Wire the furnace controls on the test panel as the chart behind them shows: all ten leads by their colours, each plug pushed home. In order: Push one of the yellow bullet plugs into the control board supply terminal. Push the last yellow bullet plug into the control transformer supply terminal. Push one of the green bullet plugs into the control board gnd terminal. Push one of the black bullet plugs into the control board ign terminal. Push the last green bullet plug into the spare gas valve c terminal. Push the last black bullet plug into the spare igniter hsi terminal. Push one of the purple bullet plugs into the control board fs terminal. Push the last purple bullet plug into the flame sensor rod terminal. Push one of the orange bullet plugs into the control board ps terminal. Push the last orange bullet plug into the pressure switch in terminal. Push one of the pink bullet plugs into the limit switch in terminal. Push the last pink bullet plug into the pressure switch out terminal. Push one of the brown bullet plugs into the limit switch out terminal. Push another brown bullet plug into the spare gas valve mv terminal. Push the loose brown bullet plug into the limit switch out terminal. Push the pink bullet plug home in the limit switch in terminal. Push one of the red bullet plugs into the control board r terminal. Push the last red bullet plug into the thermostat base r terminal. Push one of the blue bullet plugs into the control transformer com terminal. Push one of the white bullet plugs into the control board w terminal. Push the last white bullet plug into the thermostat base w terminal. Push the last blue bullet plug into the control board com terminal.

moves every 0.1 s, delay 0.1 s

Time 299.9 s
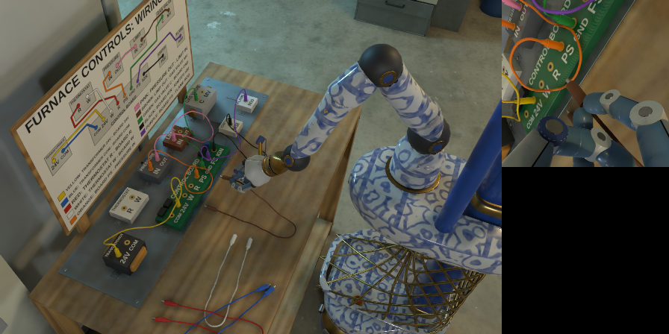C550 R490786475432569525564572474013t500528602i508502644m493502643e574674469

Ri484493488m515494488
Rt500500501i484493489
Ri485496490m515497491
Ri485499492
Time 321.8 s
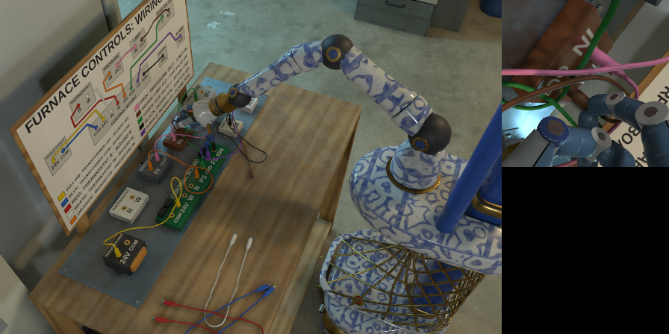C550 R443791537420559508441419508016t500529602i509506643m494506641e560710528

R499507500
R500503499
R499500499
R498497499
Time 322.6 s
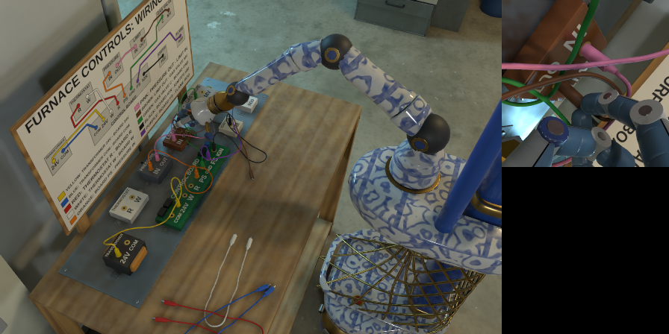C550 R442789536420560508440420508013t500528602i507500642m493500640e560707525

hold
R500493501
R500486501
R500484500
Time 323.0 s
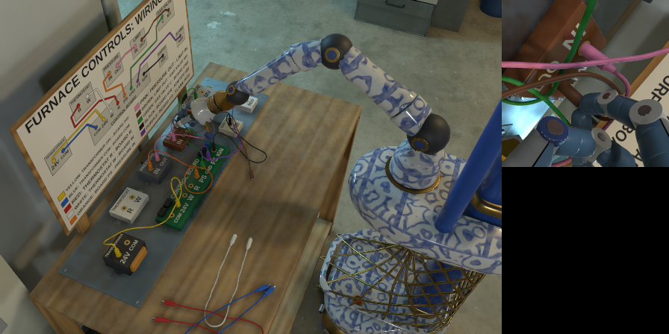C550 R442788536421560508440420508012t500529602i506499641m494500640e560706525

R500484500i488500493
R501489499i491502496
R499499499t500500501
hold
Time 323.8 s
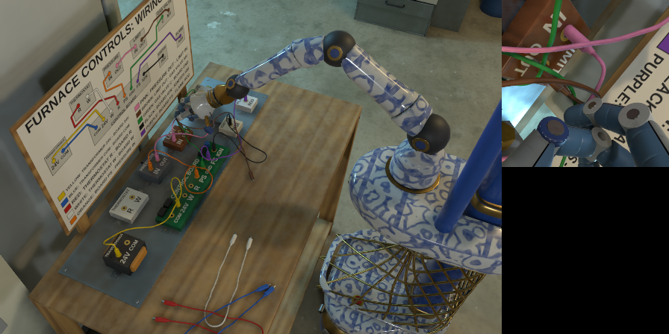C550 R442783536421560508440420508013t500529602i495492632m499505639e561702522

hold
Rt500500501
hold
Rt500500501
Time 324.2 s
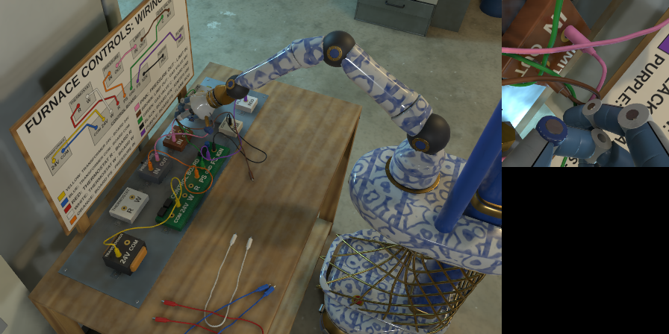C550 R442783536421560508440420508014t500529602i494492632m499505639e560703522

hold
Ri513512512m486503507
Rt500500499i516514513
R500500499i516514513
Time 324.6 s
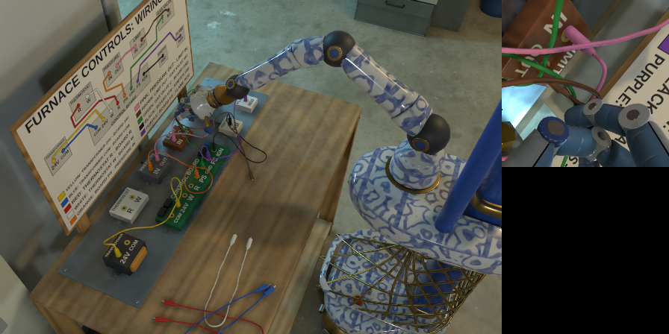C550 R442783536421560508440420508013t500528602i497495636m495507642e560703522

Ri514511508m494501503
hold
hold
Rt500500501
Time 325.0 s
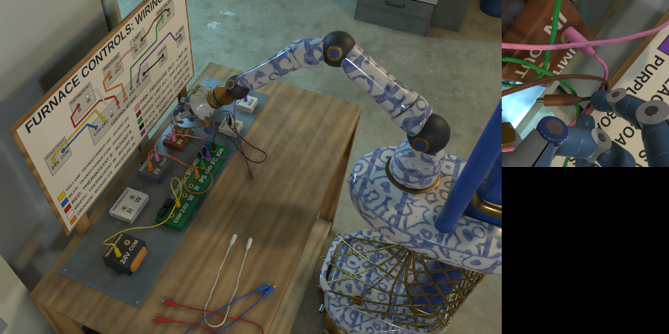C550 R442783536421560508440420508025t500529601i513507646m485509647e560703522

hold
hold
hold
hold
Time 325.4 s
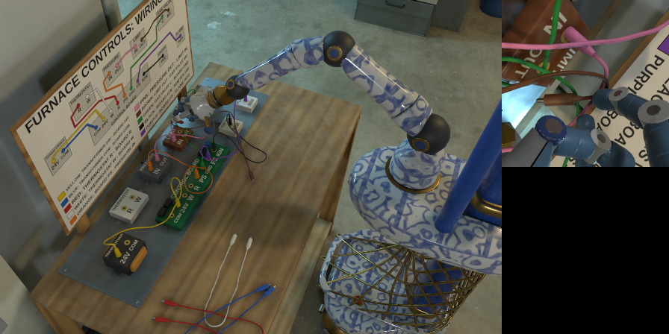C550 R442783536421560508440420508026t500529602i514508647m485509647e560703522

R505492500
R510484499
R517474497i501500500
R521467495499500499500
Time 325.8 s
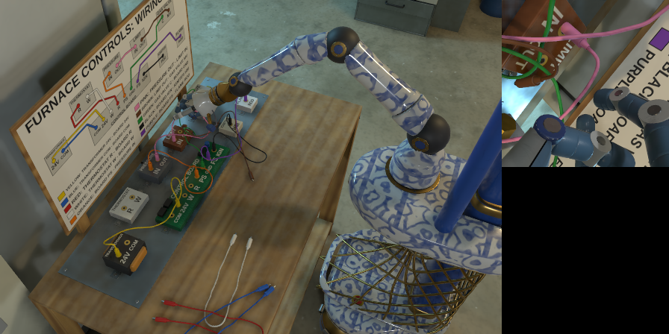C550 R445778536420560508440420508026t500529602i515509647m485509647e563699522

R527459492492502496500
R531457489484504493500
R532465484476506488500
R532477481472507483500
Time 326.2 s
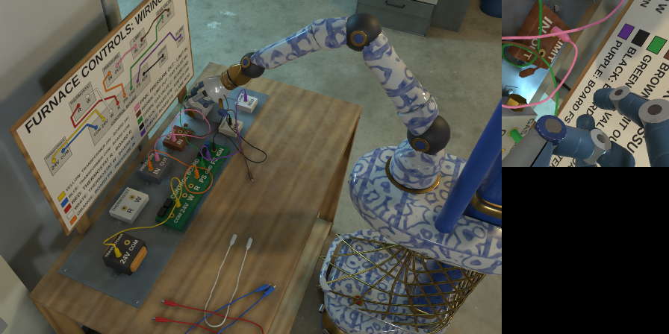C550 R457762531425566501436426522026t500529602i515508647m485509647e572684514

R531489479472507479500
R530496479473507477500
R528502479474507475500
R526505480476507474500
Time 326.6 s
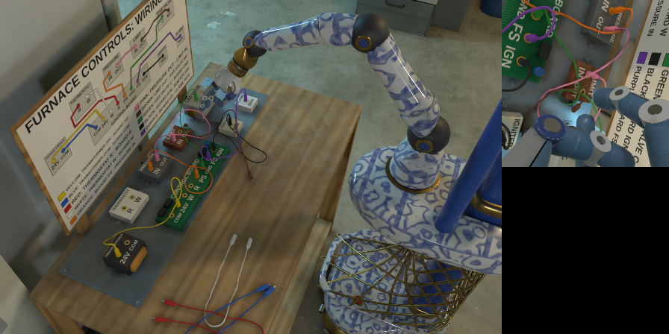C550 R470759522446581478424463553026t500529602i515508647m485509647e574678505

R525509480478506472500
R524512480480506471500
R522517480482507470500
R521521481484507469500
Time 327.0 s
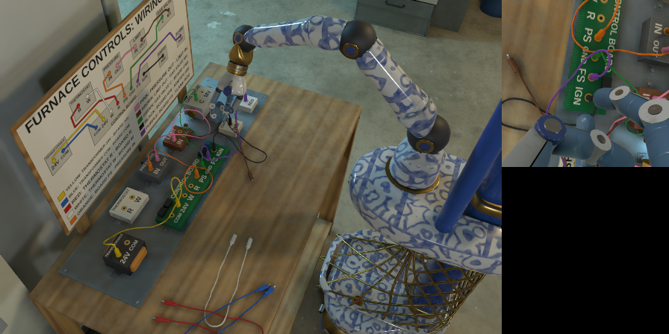C550 R482763513476587456425512565026t500529602i515508647m485509647e568683506

R519527483486508468500
R516531484488508468500
R512534487490508469500
R509534489493508472500
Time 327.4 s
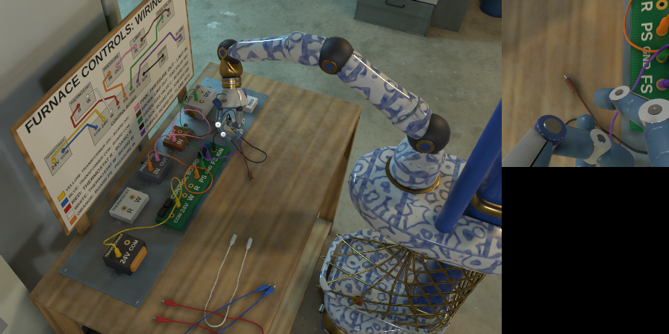C550 R490774505509580441449555567026t500528602i515508647m485509647e557698509

R507534491496507479500
R505532493498504486500
R503525496499502493500
R502518497500501497500
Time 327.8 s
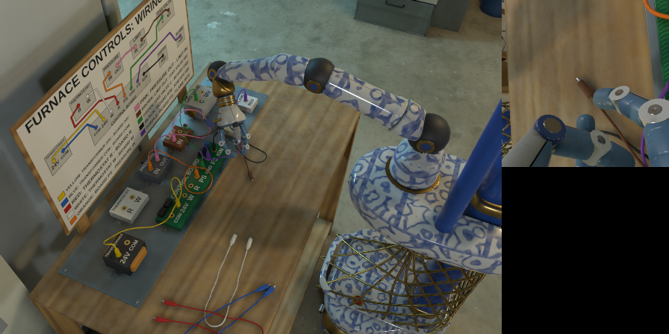C550 R493788502525572436473569567026t500529602i515508647m485509647e548716511

R501509498
hold
hold
hold
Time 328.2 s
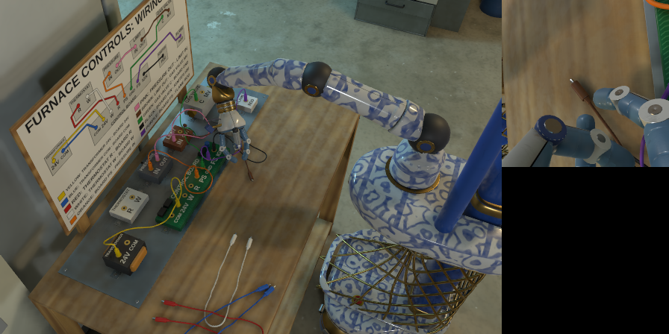C550 R493792501526572435474569567026t500529602i515508647m485509647e547720511

hold
hold
hold
R500499501
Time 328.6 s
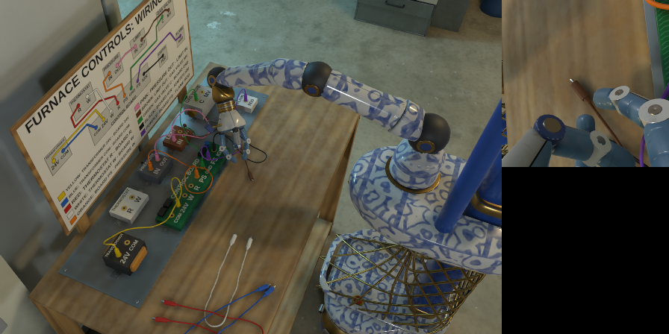C550 R493792501526572435474569567026t500529602i515508647m485509647e547719511

hold
hold
hold
hold
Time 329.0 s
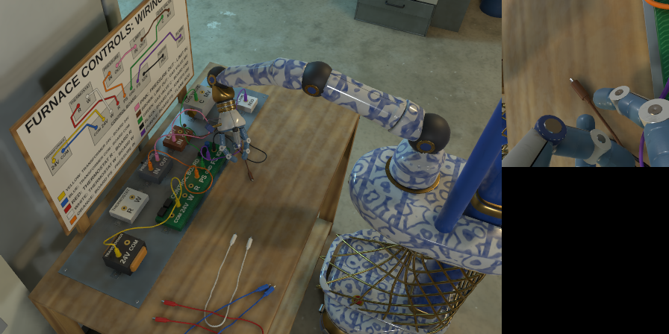C550 R493791502526572436474569567026t500529602i515508647m485509647e547719511

hold
hold
hold
hold
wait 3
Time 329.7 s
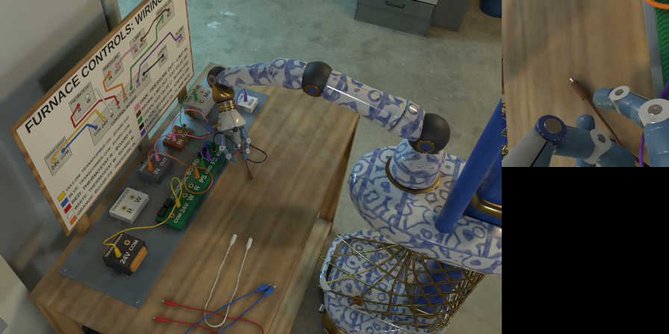C550 R493791502526572436474569567026t500529602i515508647m485509647e547719511

hold
hold
hold
hold
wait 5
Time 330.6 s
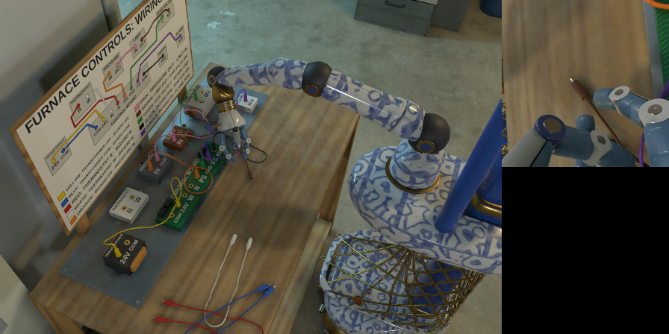C550 R493791502526572436474569567026t500529602i515508647m485509647e547719511

hold
hold
hold
hold
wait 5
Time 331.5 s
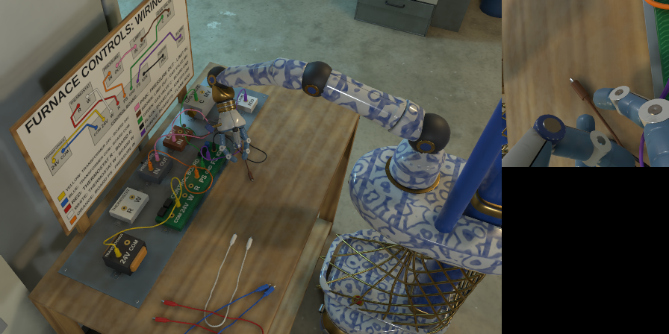C550 R493791502526572436474569567026t500529602i515508647m485509647e547719511

hold
hold
hold
hold
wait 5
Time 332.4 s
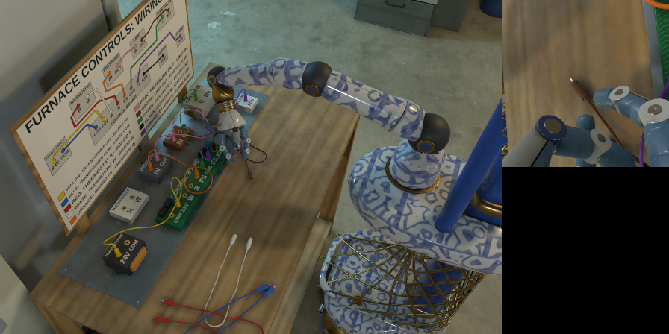C550 R493791502526572436474569567026t500529602i515508647m485509647e547719511

R506505496500501500500
R512511493500503500500
R516517491500504500500
R515521492500505500500
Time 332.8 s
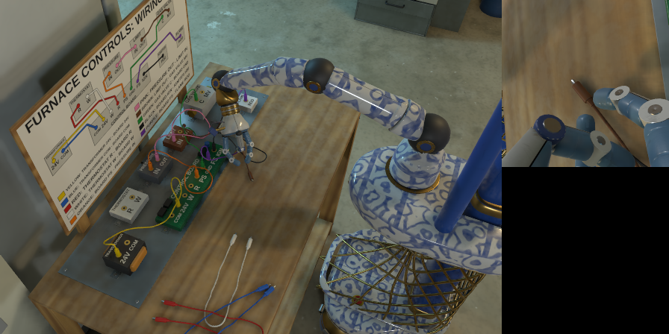C550 R496795499524572435476570568026t500529602i515508647m485509647e548716510

R511519495e500495495
R505514498e499501496
R501507499
R501503500i500502500
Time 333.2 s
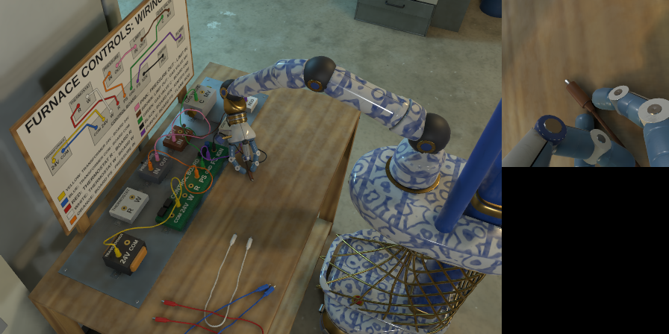C550 R500802498521572434478570568025t500529602i515506646m486506646e549713509

Ri500505501m499504501
Ri500508501m498507501
Ri500510502m497509502
Ri500512502m496511502
R500502500i491502501m508501500
Ri481493489m519492489
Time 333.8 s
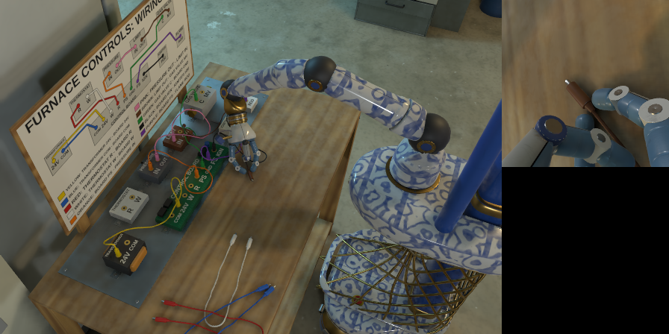C550 R500802497521572434478570568025t500529602i514508646m486508646e549713509

Ri482493489
Ri490496493m512494492
Ri491501497m510499495
hold
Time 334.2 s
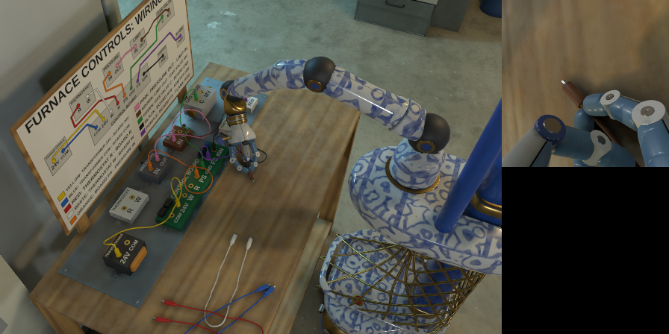C550 R500802497521572434478570568014t500529602i507502642m492503642e549714509

Ri491502497
hold
hold
hold
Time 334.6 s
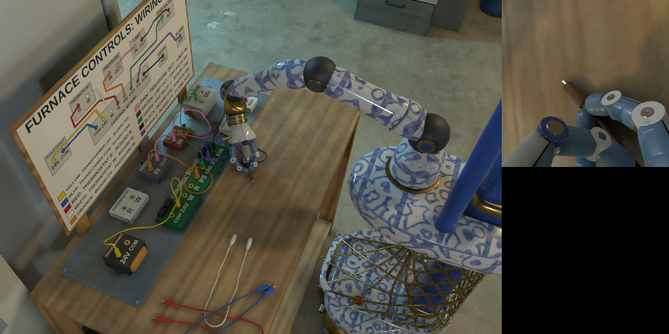C550 R500802497521572434478570568015t500529602i508504644m492504643e549714509

hold
hold
hold
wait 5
R500493500
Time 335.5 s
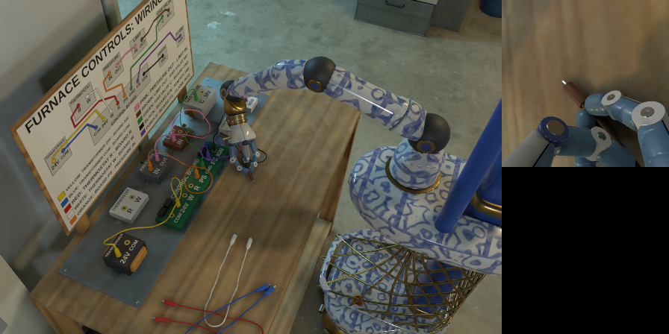C550 R500802497521572434478570568015t500529602i508504644m492504643e549714509

R500485500
R500476500
R500469500
R500467500500500500500
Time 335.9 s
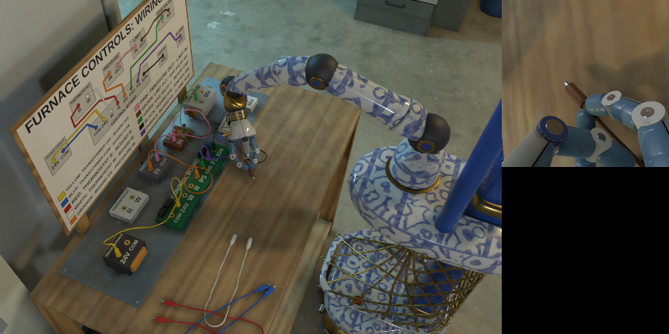C550 R500796497521572434478569569015t500529602i508504644m493504643e550710508

R500471500
R500482500
hold
hold
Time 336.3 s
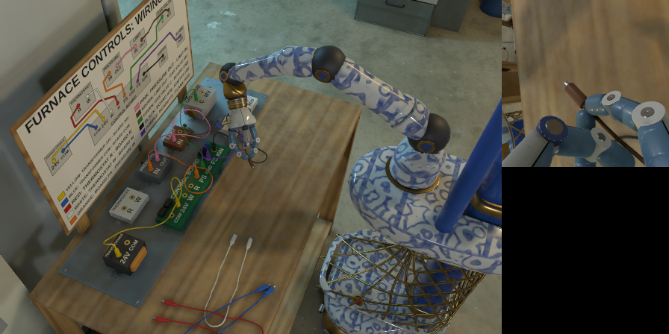C550 R500785497521572434478569569015t500528602i508504644m493504643e553704507

hold
hold
Rt500500499i492495496m508495497
Ri484491488m517490487
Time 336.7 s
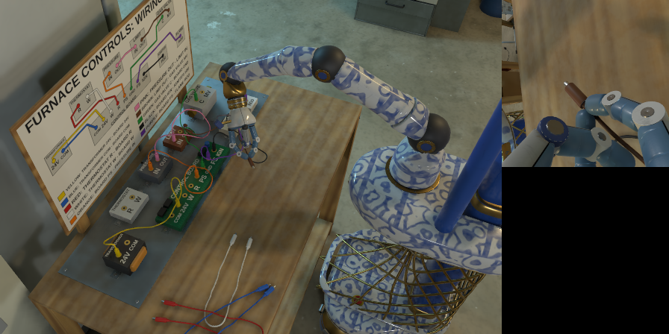C550 R500785497521572434478569569015t500529602i508504644m493504643e553704507

Rt500500501
Rt500500501i484495489m516494488
Ri485500492m514499491
Ri486501492
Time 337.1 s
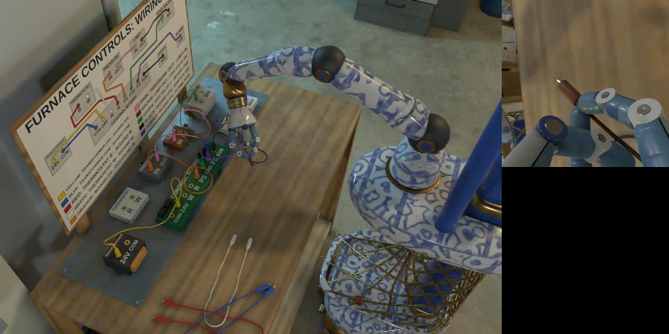C550 R500785497521572434478569569013t500529602i507498642m494498641e553704507

hold
hold
hold
hold
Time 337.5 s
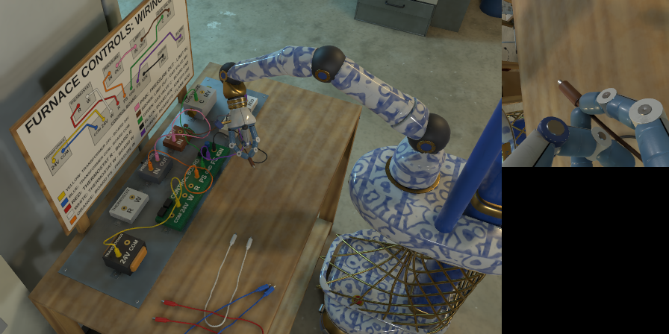C550 R500785497521572434478569569013t500529602i508499642m494499641e553704507

hold
hold
R500485502500501500500
R500469504500502500500
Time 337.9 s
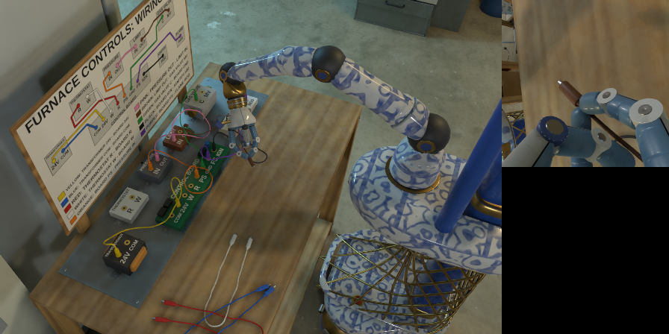C550 R500785497521572434478569569013t500529602i508499642m494499641e553704507

R501456506500504501500
R500450507501507500500
R500446507501510500500
R500444507500512500500
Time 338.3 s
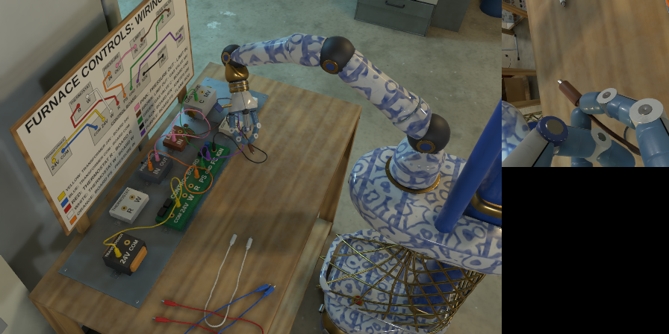C550 R500768500516573433482569571013t500529602i508499642m494499641e558695507

R500443507500513501500
R501444507499513501500
R501445508499514501500
R500444508499514500500
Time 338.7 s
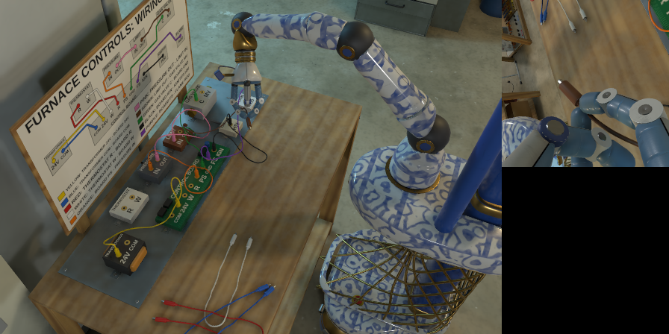C550 R500744503503573432495568573013t500529602i508499642m494499641e567683506

R500444507498514501500
R500444507498513501500
R500445508498513501500
R499445507497513501500
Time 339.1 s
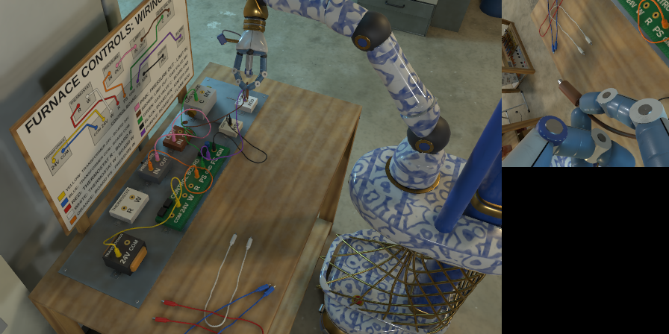C550 R499719506488572432510569572013t500529602i508499642m494499641e576676505

R499444507497514501500
R501445507497514501500
R504445504496513502500
R508446499496513502500
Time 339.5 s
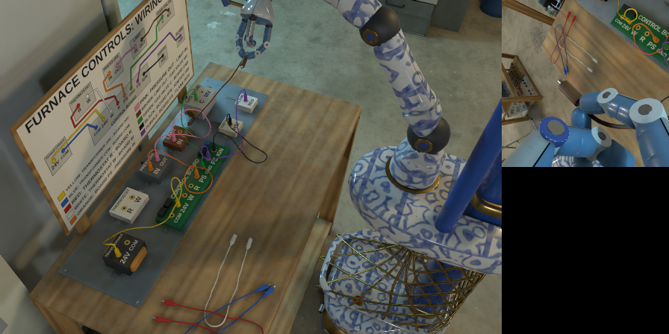C550 R499695509473570434523572566013t500529602i508499642m494499641e580673506

R516449492496513501500
R524453485495513501500
R532463477495512501500
R537474472496510501500
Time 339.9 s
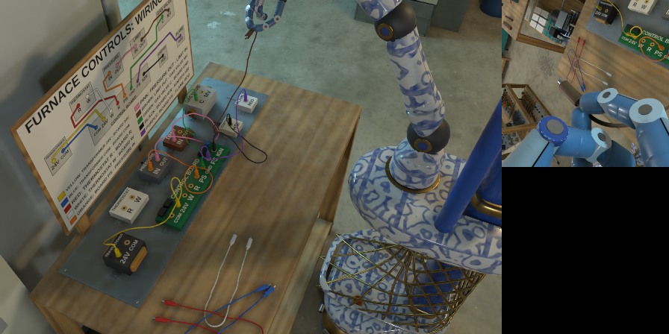C550 R505673506459565436533576556013t500529602i508499642m494499641e590667502

R535484472497506501500
R530491476498503500500
R522496482
R516498487500501500500
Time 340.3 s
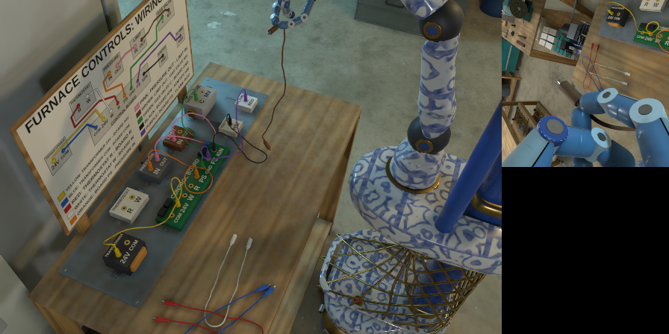C550 R520665495451561438538579548013t500529602i508499642m494499641e610659490

R508500493
hold
hold
R500499501500499499500
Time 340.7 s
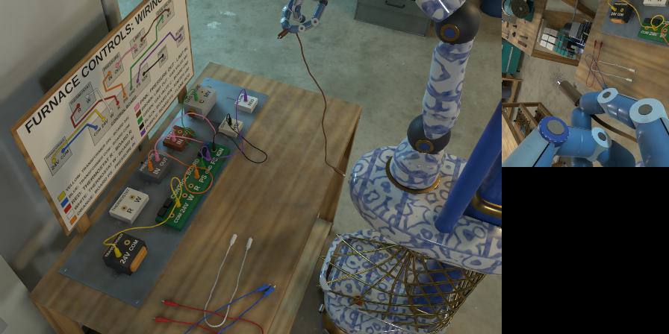C550 R524665491450561438538579548013t500529602i508499642m494499641e616658487

hold
hold
hold
R500500500
